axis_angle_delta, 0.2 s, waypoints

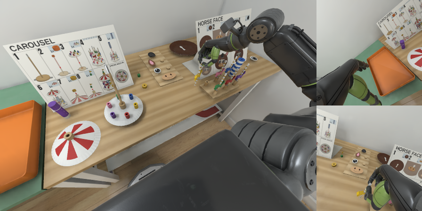R 382 -412 177, 9 29 -95, 97 -23 2, 0, tips 17 35 106, 19 53 108, 6 45 62, -10 43 56, -22 42 51. L 329 482 301, -1 0 -100, -100 0 1, 96, tips 15 12 123, 21 -106 124, 4 -106 125, -13 -107 122, -28 -104 102. Base. Head -29 54. Camera 83 -35 486, 51 -28 -81, -48 -88 0

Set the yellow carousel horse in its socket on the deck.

right position: 0.5 5.2 0.3; rotation: -0.04 -0.06 1.00 7.0; thumb: 0.1 0.4 -0.2; index: 0.1 -0.5 -0.3; middle: 0.0 0.0 0.0; ring: 0.0 0.0 0.0; little: 0.0 0.0 0.0
left position: 0.0 0.0 0.0
base: 0.0 0.0 0.0
head: 0.1 0.0
